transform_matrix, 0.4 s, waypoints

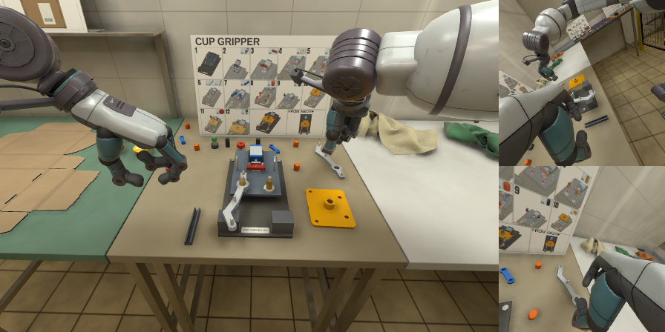R 773 -207 77, 2 3 -100, 76 -65 0, 15, tips 24 33 133, 26 82 136, 9 55 93. L 582 187 114, 0 0 -100, -17 98 0, 12, tips 24 -36 133, 26 -81 135, 9 -55 93. Base. Camera 265 2 392, 80 2 -60, 2 -100 0
right matrix: 0.650 0.760 0.024 0.773 0.759 -0.650 0.030 -0.207 0.039 -0.001 -0.999 0.077; gripper: 0.015; thumb: 0.024 0.033 0.133; index: 0.026 0.082 0.136; middle: 0.009 0.055 0.093
left matrix: -0.985 -0.175 -0.001 0.582 -0.175 0.985 -0.002 0.187 0.001 -0.002 -1.000 0.114; gripper: 0.012; thumb: 0.024 -0.036 0.133; index: 0.026 -0.081 0.135; middle: 0.009 -0.055 0.093
base: 0.000 0.000 0.000

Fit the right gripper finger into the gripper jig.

right matrix: 0.795 0.606 0.030 0.782 0.605 -0.796 0.029 -0.211 0.041 -0.005 -0.999 0.064; gripper: 0.013; thumb: 0.024 0.034 0.133; index: 0.026 0.080 0.135; middle: 0.008 0.054 0.093
left matrix: -0.985 -0.175 -0.001 0.583 -0.175 0.985 -0.002 0.187 0.001 -0.002 -1.000 0.114; thumb: 0.024 -0.035 0.133
